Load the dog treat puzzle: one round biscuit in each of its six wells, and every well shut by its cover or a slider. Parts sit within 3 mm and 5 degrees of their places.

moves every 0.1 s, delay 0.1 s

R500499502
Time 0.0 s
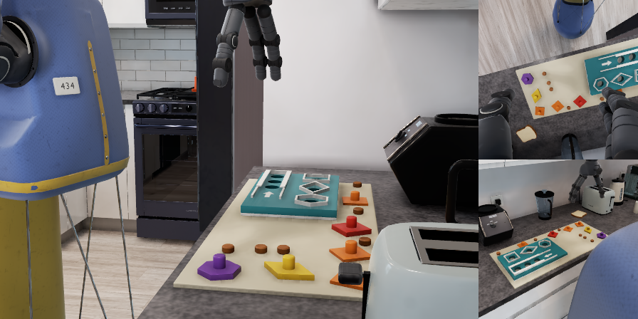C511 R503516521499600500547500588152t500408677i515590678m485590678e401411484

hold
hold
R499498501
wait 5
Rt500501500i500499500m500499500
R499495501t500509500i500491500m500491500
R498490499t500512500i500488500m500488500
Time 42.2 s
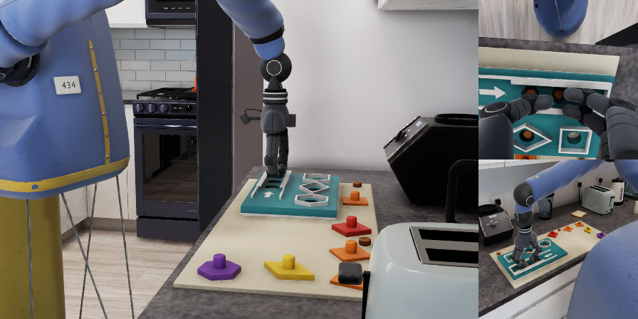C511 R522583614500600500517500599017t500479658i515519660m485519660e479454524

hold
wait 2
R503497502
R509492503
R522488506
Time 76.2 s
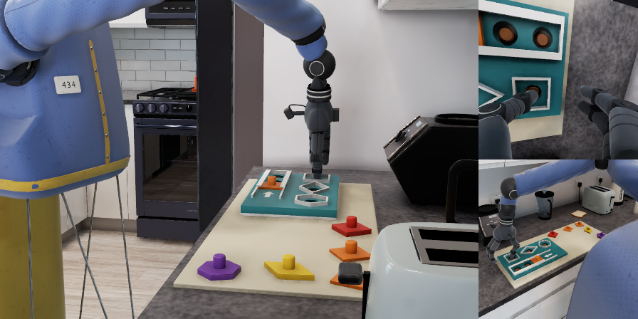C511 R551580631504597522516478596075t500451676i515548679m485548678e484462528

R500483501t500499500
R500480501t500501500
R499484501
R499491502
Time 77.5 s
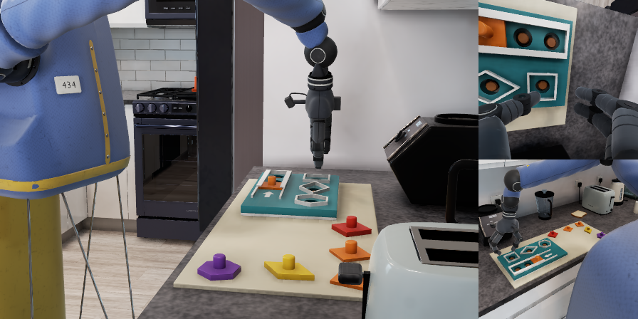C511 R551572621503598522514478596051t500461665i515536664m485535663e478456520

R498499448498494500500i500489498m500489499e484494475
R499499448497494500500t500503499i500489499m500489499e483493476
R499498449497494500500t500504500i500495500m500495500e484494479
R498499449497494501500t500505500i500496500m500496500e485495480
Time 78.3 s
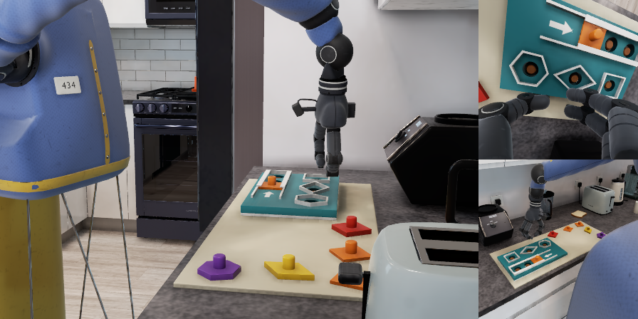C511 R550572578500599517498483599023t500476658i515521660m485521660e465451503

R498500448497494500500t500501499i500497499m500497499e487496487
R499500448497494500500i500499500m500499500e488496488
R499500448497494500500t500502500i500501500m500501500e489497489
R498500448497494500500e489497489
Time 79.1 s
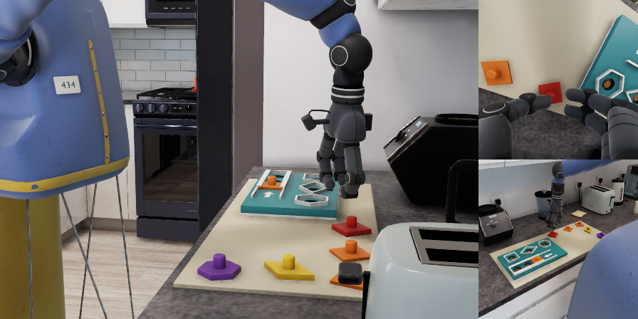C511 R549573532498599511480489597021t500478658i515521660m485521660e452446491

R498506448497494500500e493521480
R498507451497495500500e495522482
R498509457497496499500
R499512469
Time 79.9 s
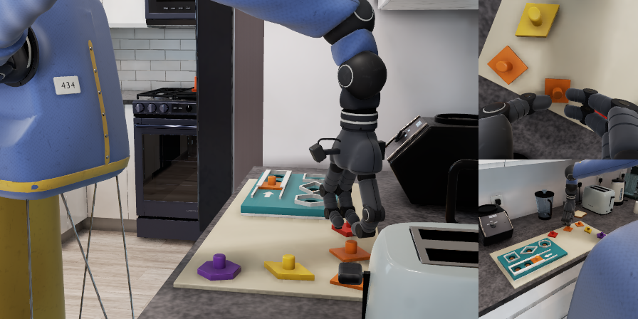C511 R549581500498600506469494595021t500478658i515521660m485521660e447459478

R499500502
hold
hold
hold
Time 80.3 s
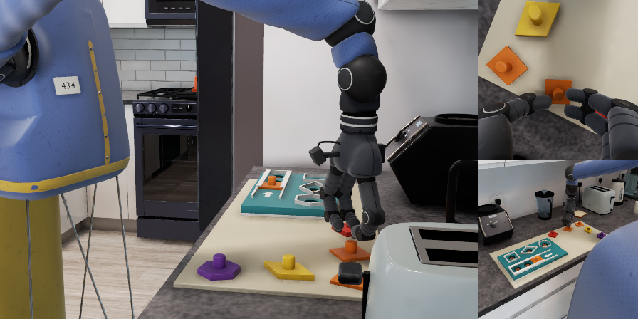C511 R548582500498600505469494595021t500478658i515521660m485521660e447461477

hold
hold
R500498502
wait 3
R500504502
R500510502
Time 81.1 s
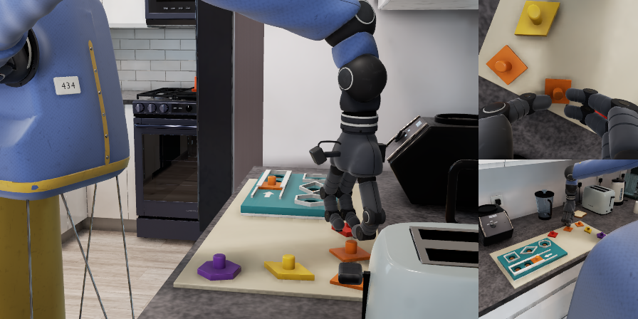C511 R549582500498600505469494595021t500478658i515521660m485521660e447460478

R500514501
R500513501
R500509501
hold
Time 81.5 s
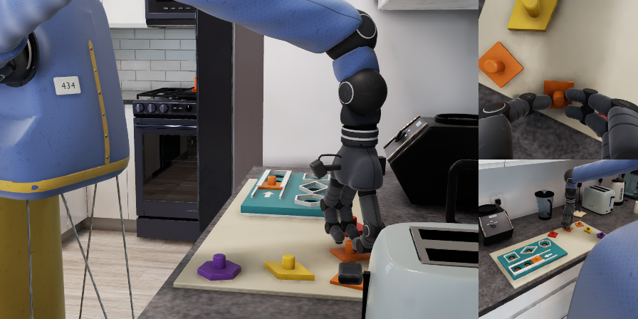C511 R549589500498600506469494595021t500478658i515521660m485521660e448465477

R499500502
R499499502
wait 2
Rt500505500i500495500m500495500
hold
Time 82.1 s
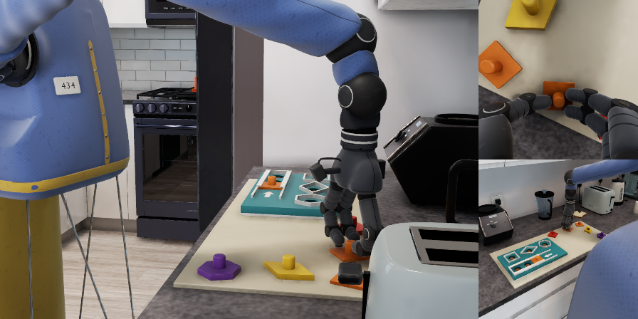C511 R549589500498600505469494595021t500478658i515521660m485521660e448465477

Rm500495500
Rt500503500i500495500m500495500
Rt500503500
Rt500498500i500501500m500500499
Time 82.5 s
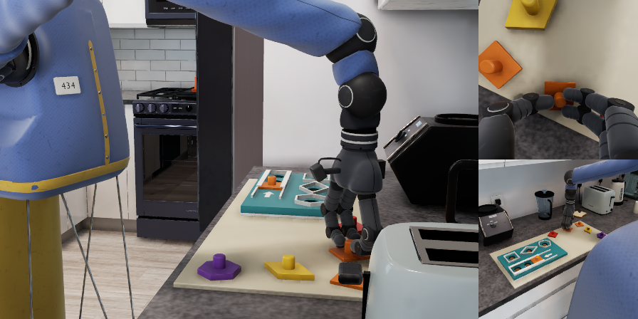C511 R549589500498600505469494595011t500482658i515516660m485516660e448465477

Rt500500499i500499499m500500499
Rt500502498i500498498m500498499
Rm500498499
Rt500501499i500499499m500499500
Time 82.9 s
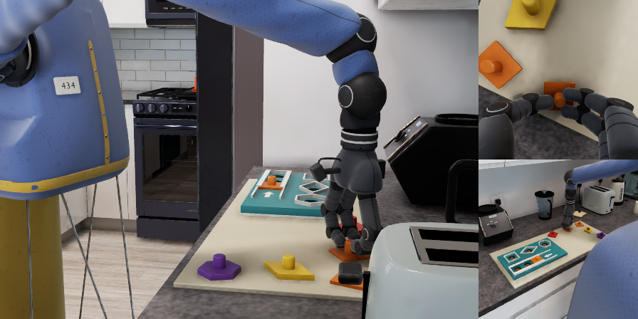C511 R549589500498600505469494595010t500482658i515515660m485514659e448465477

R499494502t500502500i500497500m500499500
R498487504500501500500t500502499i500497499
R495479513500502499500t500503499i500496499m500498499
R491474527500504499500
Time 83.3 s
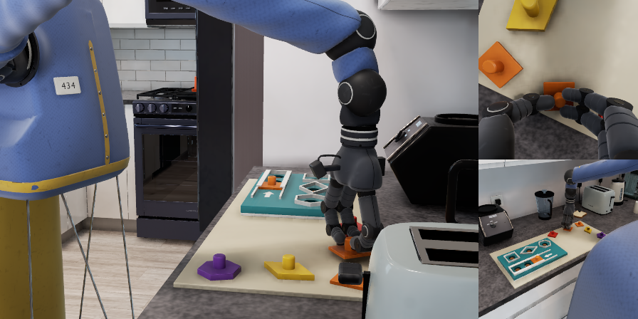C511 R549587501498600506470494595008t500483658i515515660m485513659e448464477

R487473539501506499500t500503499m500497499e492488499
R484477546501508499500e492490498
R482483549501509499500t500504498i500496498e494495497
R482488550501509499500i500495498m500497499e496498498
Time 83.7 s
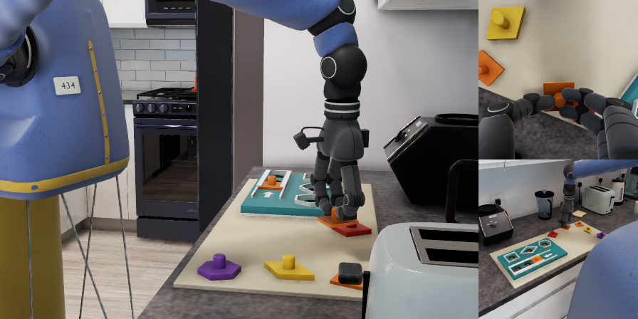C511 R544577515501600506478494597007t500483658i515514660m485512659e443458476

R482491550501508499500t500505498e499500499
R481492551502508499500e501500501
R482493551502508499500t500505498i500494498m500497499
R481496552501509499500t500505498m500496499
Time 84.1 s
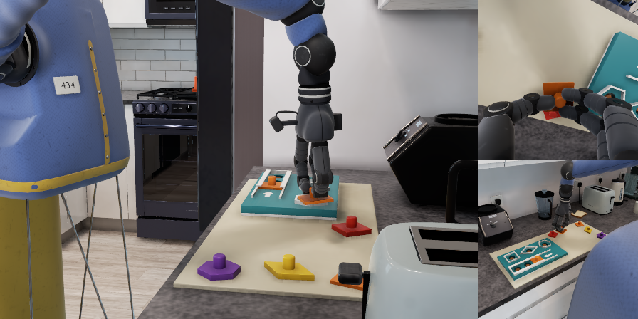C511 R536573536504600507490494599007t500484658i515514660m485512659e443456476

R481498552501509498500
R481499552501508498500e510502507
R481500551501508499500e513500511
R482502552501508499500i500495497m500497498
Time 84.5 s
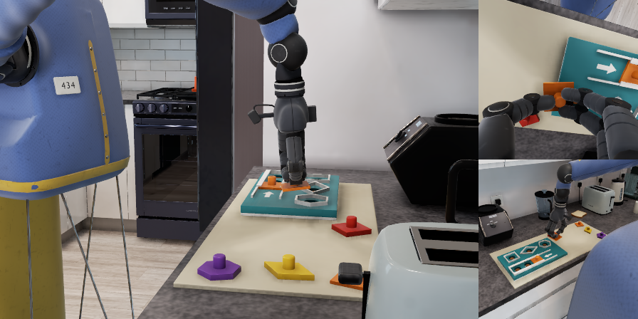C511 R528572557508599506503493600006t500484658i515514661m485511660e446456479

R482504551501507499500t500504498
R483507547501506498500m500498498
R486510539501505499500m500498499e517507513
R490512527
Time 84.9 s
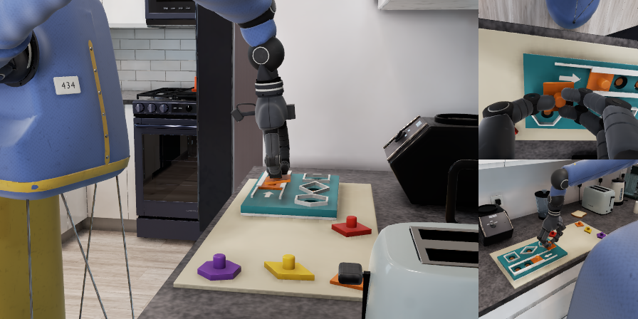C511 R520574577511599506514493599006t500484658i515514660m485511659e454457486

R494511516t500503499i500496498
R497508506m500499500
R499504502
hold
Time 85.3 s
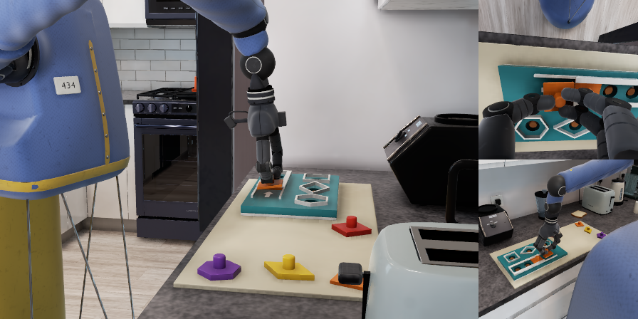C511 R517579585511599506516492598007t500484658i515514661m485512659e459459490

hold
hold
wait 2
R498500500502504501500
R498502500503507502500
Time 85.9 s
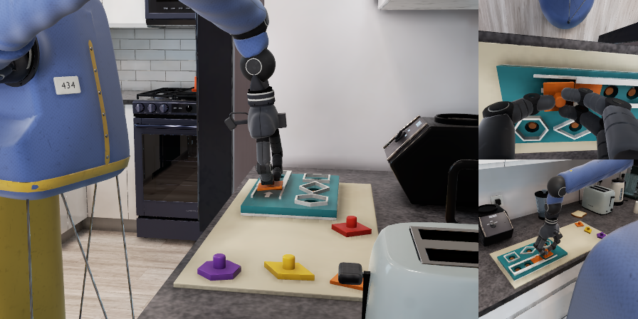C511 R518580585511599506516492598007t500484658i515514661m485512660e459460490

R498503500503505502500
R499503501
R498502502
R497501502
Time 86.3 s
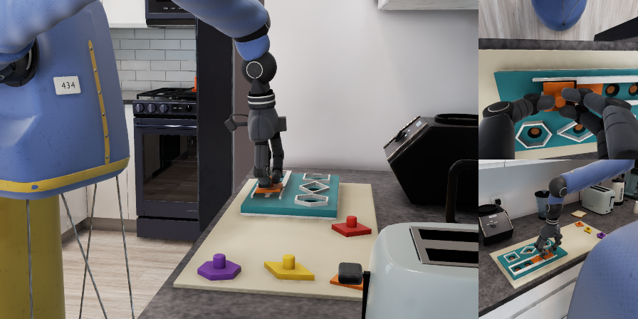C511 R517581584509599509523489597007t500484658i515514661m485512660e458463487

R498501502500500502500
R500502501500500504500
R501503501501500507500
R501503501501500508500m500498499
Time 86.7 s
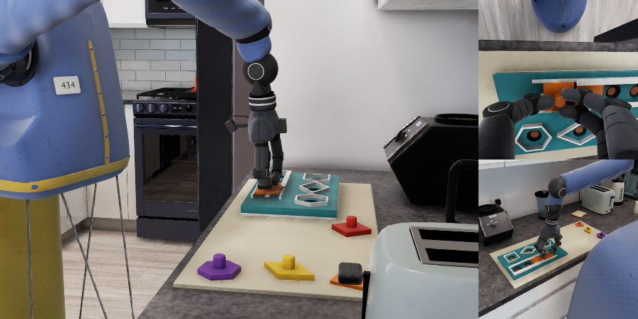C511 R517582585506599510523489597007t500484658i515514661m485512660e459464488

R501501501501500505500t500502499
hold
hold
R500499506
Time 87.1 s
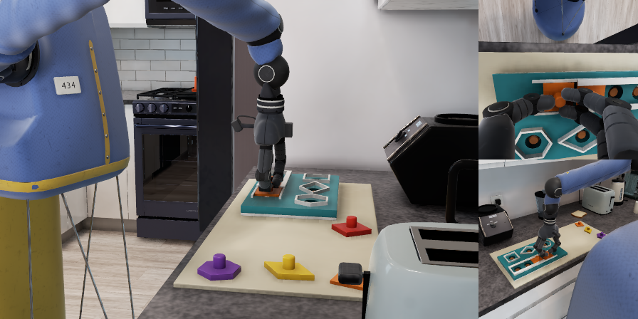C511 R517583585499599511524490597007t500484658i515514661m485512660e461465489

R502500511e507499509
R503500520
R504499527
R504499528
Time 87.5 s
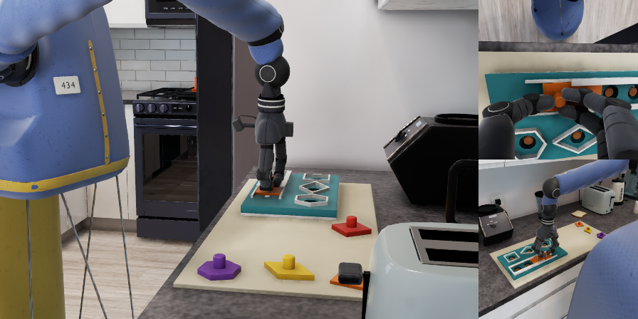C511 R518583589499599511524490597007t500483658i515514661m485512660e463464492

R504499525
R503499519
R502499513
R500499507
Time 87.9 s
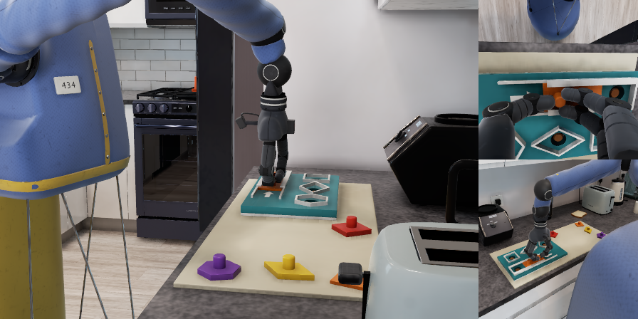C511 R519583598499599511524490597007t500483658i515514661m485512660e469465499

hold
hold
hold
Rt500502500i500498499m500499500
Rt500499500i500499500m500499500
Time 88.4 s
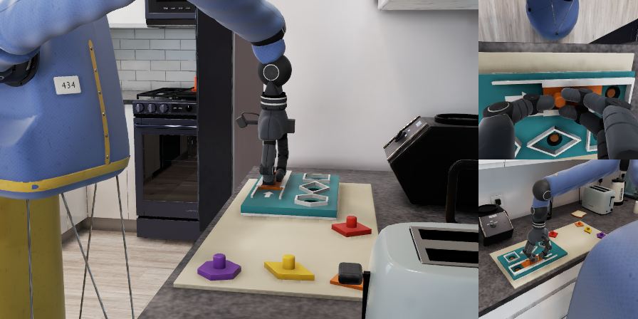C511 R520583600499599511524490597007t500483658i515514661m485512660e470466500

Rt500498500i500502500m500502500
Rt500497500i500503500m500503500
Rt500496500i500504500m500505500
Rt500495500i500507500m500508500
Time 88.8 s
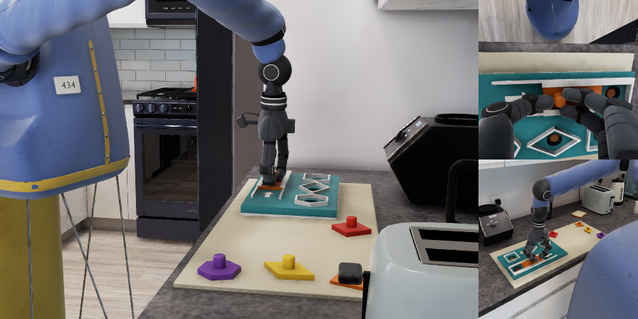C511 R520583600499599511524490597013t500480659i515517661m485514660e470466500

Rt500497500i500505499m500508500
Rm500505500
Rm500502500
hold
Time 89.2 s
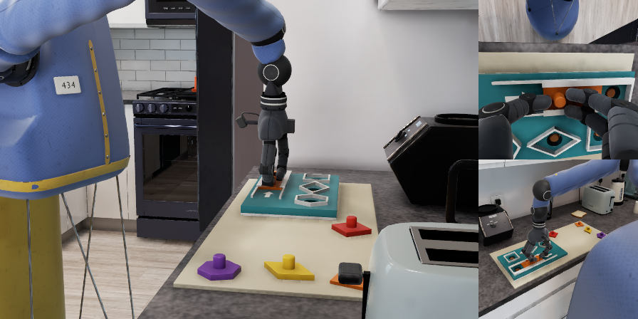C511 R520583600499599511524490597022t500477659i515521660m485521660e470466500

R500495501
R500488501e497492501
R501484493
R504483479499501500500
R507485463499502500500i500499500
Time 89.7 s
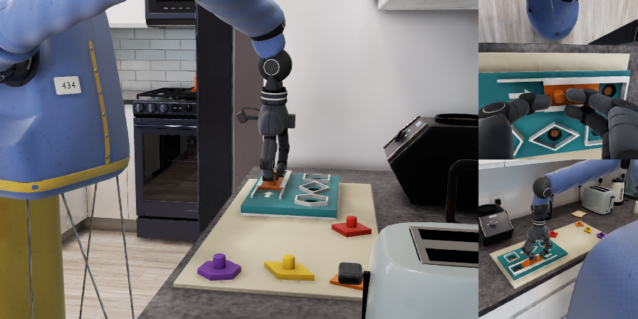C511 R520580599499599511524490597022t500477659i515522660m485521660e468462500

R509488452499503500500
R509491447499503500500e474495472
R509493446499504500500e474495474
R510494447499504500500e476498476
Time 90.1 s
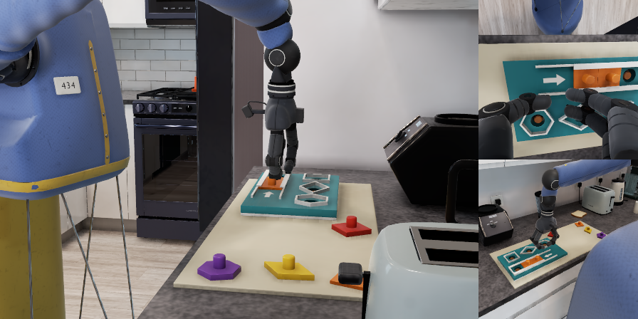C511 R523575580500599510527490596021t500477659i515521660m485521660e458460489

R510496447499504500500e477501477
R510496446498504499500e478501479
R510497446498504499500e479501481
R510497446498504499500e481502483
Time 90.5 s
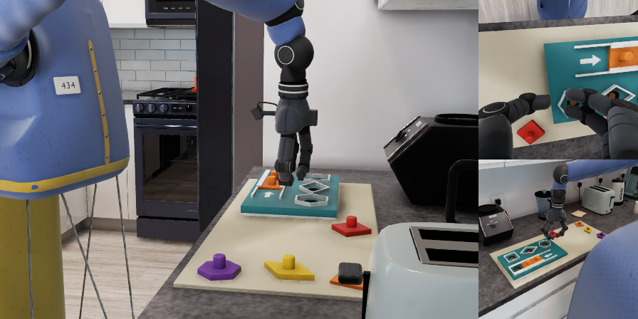C511 R528573556500600509533491594021t500477659i515521660m485521660e448459479

R509499446499504500500e483503485
R509499446499504500500
R510500446498504500500
R510500446498504499500
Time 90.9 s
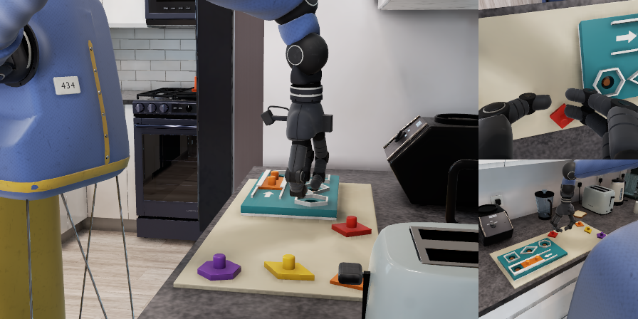C511 R532573533501600509538491592021t500477659i515521660m485521660e440460472

R510501447498504499500e490504491
R509501446498504500500e492503493
R510501447498504500500e495504495
R510503447498504500500e497507495
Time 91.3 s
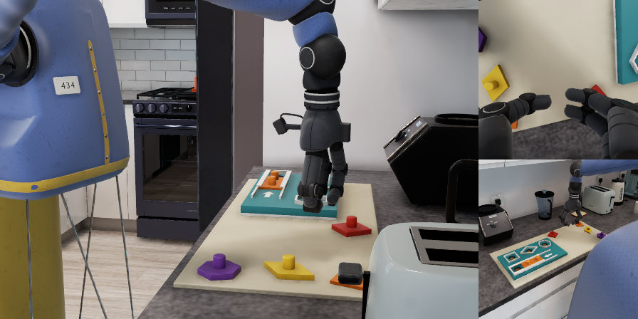C511 R538574506502600507544493590021t500477659i515521660m485521660e434461468

R510504447498504499500e499508496
R509505448498503499500e501509497
R508507450498503499500e504511498
R507509459e506512499
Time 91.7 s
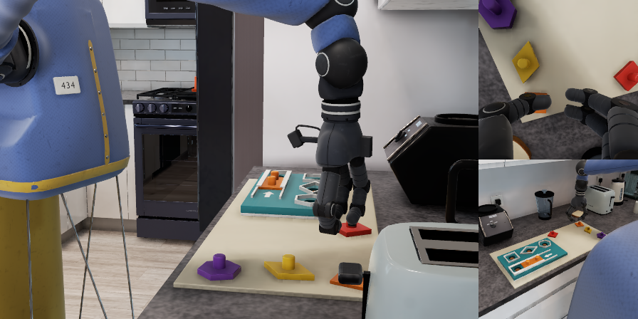C511 R542576486502600506548493588021t500477659i515521660m485521660e434463466

R505511472e507511500
R503511485
R502506496
R500502501
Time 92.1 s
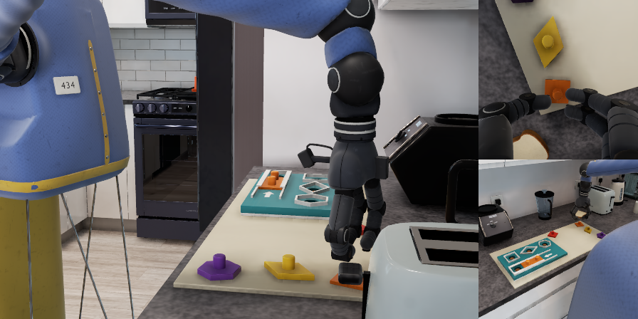C511 R544581472503600506549494587021t500477659i515521660m485521660e435467466

hold
R499499502
hold
hold
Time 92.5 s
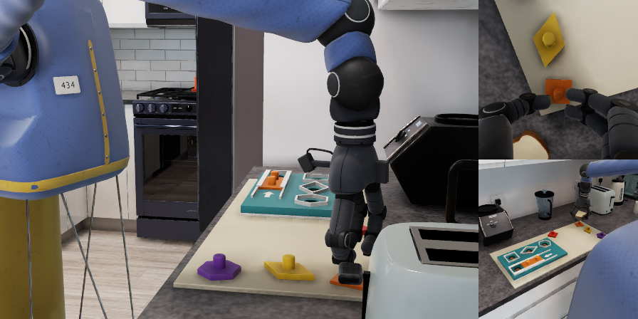C511 R544582472503600505549494587021t500477659i515521660m485521660e435467465

R499504501
R499510501500501501500
R499513501
R500513502500500500500
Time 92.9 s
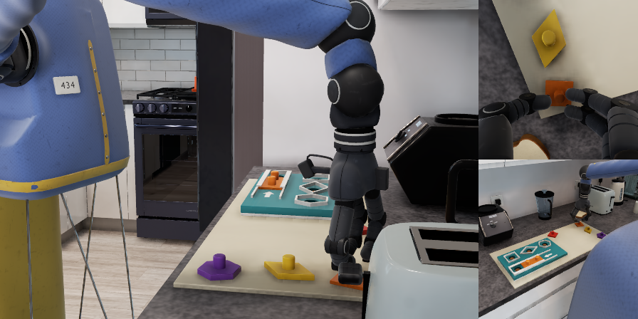C511 R544585472503600505550494586021t500477659i515521660m485521660e435469465

R499509502
R499503501
hold
hold
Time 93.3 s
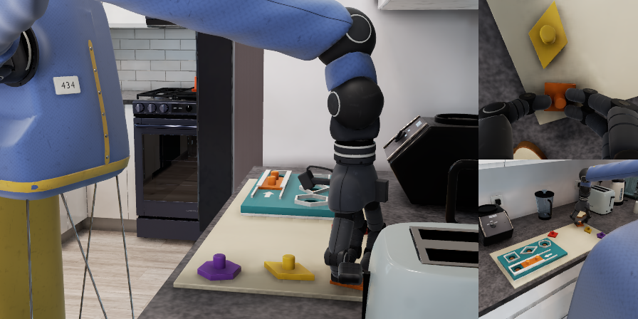C511 R544589472503600505550494587021t500477659i515521660m485521660e436471465

R500499502
hold
Rt500504500i500496500m500496500
Rt500505500i500495500m500495500
hold
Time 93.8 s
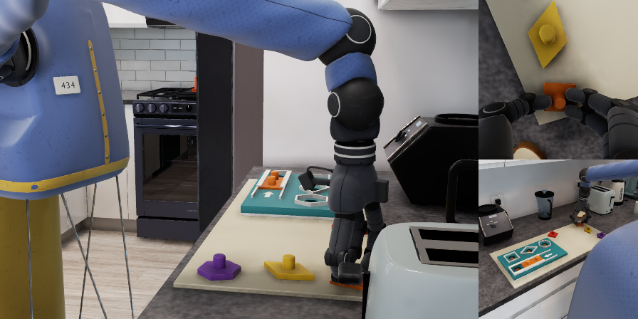C511 R544589472503600505550494587018t500479659i515519660m485520660e436472465

Rt500504500i500495500m500495500
Rt500503500i500496500m500495500
Rt500503500
Rt500500499i500500499m500499499
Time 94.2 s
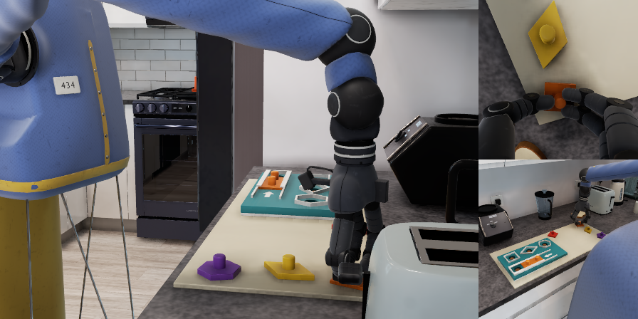C511 R544589472503600505550494587009t500483659i515514660m485515660e436472465

Rt500502498i500499499m500498498
Rt500504496i500497498m500496497
hold
R499497502t500505498i500496499m500495498
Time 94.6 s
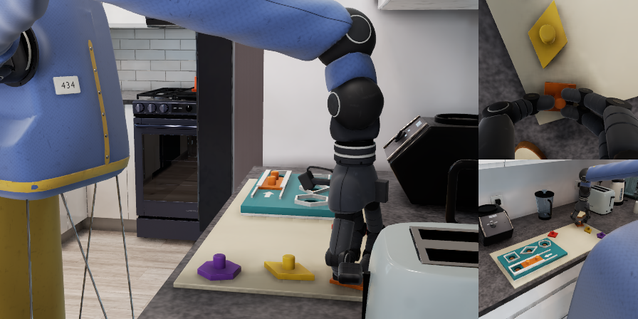C511 R544589472503600505550494587008t500483658i515514659m485515660e436472465

R499491504
R498483509
R495477523500499499500t500505498m500494498
R491475537500497499500t500503499i500498499m500496498e495485502
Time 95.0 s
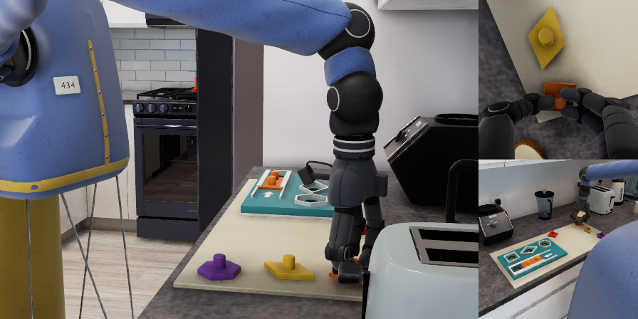C511 R544586473503600505550494587007t500484658i515512659m485515660e435470465

R489477546499496499500
R488481551499495499500i500497499m500495498
R488487553500495499500i500498499m500496498
R488489553501495499500t500504498m500495498
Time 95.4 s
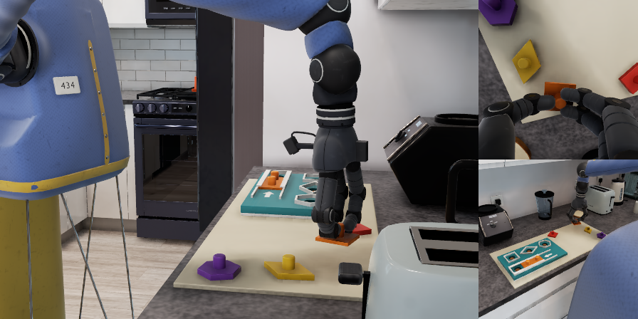C511 R540577491505600504545494589007t500484658i515512660m485515660e432463465

R488491554501495499500i500497499e504494505
R487492554501495499500t500505497m500494497e506493507
R487493555501496499500t500505498
R488494555500496499500i500496498
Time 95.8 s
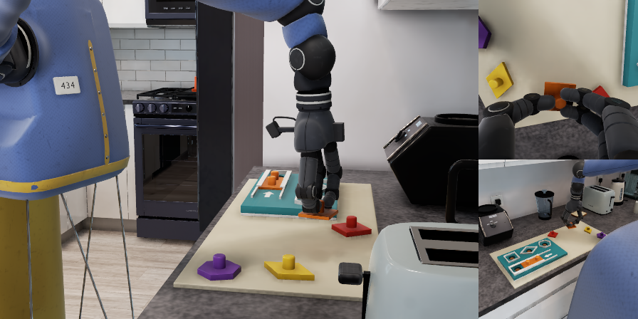C511 R534574513507600504538494592007t500484658i515512660m485514660e432460467

R488496554500495499500
R488497554501495499500t500504499i500497499e513498510
R487498554501495499500t500503499i500498499m500495498e514497511
R487498555501495499500t500504498e516498513
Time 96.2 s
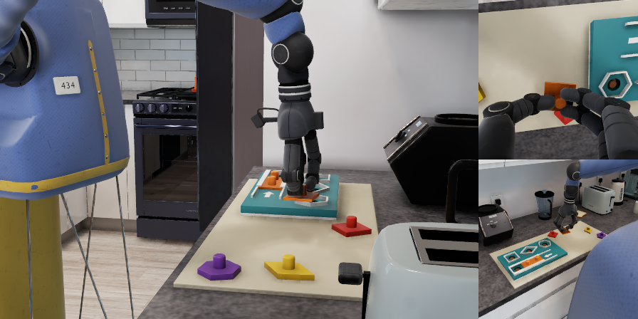C511 R529572535508600504532493594007t500484658i515512660m485514660e437458471

R487500555501495499500t500503499e518500514
R487501554501496499500
R488502554500496499500
R488504553500495499500
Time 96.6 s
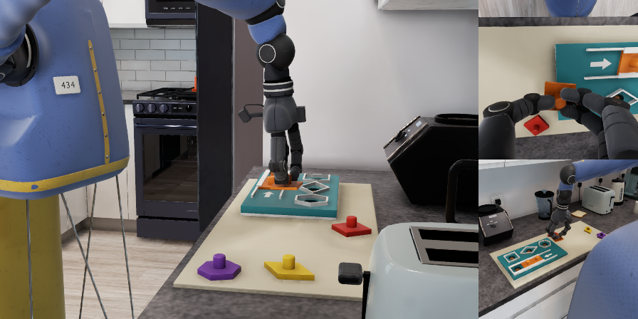C511 R524573558510599505525492596007t500484659i515512660m485514660e445456478

R488505552501496499500m500496498e522503520
R488508547501497499500e521504519
R491510536e518507515
R495511523e513509508
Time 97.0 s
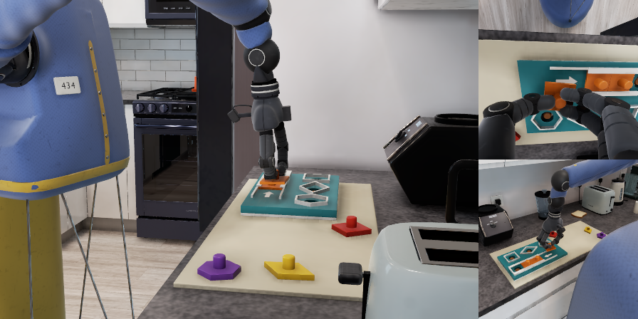C511 R519575579511599506520492598007t500484659i515512660m485514660e455456487

R497509511
R498505504
R499502501
Ri500499500
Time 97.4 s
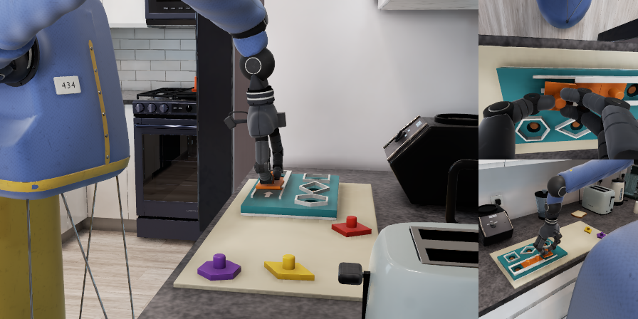C511 R517580585511599506520492598007t500484659i515512660m485514660e459459490

hold
R500499502t500502499
Rm500496497
hold
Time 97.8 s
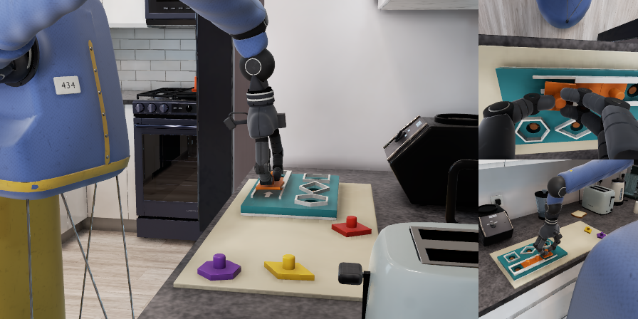C511 R517580585511599506519492598007t500484659i515512660m485514661e459459490

hold
R498501500501495498500
R497502499501490497500t500503499i500498499
R497503499501492498500m500495498
